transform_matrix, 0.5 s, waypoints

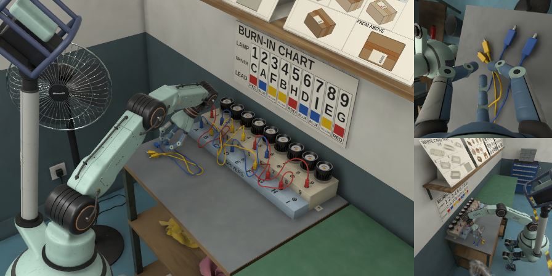R 445 245 57, -64 18 -74, 72 -20 -67, 20, tips 0 -18 147, 16 9 147, -16 9 147. Base. Camera -354 -1086 1161, 49 65 -57, 80 -60 0
matrix: 0.264 0.717 -0.645 0.445 0.965 -0.195 0.177 0.245 0.001 -0.669 -0.743 0.057; gripper: 0.020; thumb: 0.000 -0.018 0.147; index: 0.016 0.009 0.147; middle: -0.016 0.009 0.147
base: 0.000 0.000 0.000

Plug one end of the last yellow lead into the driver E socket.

matrix: 0.264 0.737 -0.623 0.428 0.964 -0.203 0.169 0.249 -0.001 -0.645 -0.764 0.054; gripper: 0.023; thumb: 0.000 -0.019 0.147; index: 0.017 0.010 0.147; middle: -0.017 0.010 0.147
